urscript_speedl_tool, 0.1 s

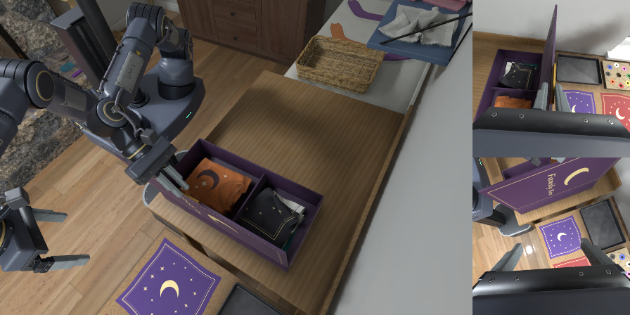R -393 515 187, 32 91 28, 66 0 -75, 110. L -193 568 316, 55 74 -39, -55 -3 -84, 13. Base. Camera 936, -9 82 57, 99 10 0

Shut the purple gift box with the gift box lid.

speedl(in_tool([0.000, 0.000, 0.000, 0.00, 0.00, 0.00]), a=5) # right
rq_move(0) # right
speedl(in_tool([0.010, -0.097, -0.012, -0.22, 0.02, -0.20]), a=5) # left
rq_move(225) # left
set_base([0.000, 0.000, 0.00])
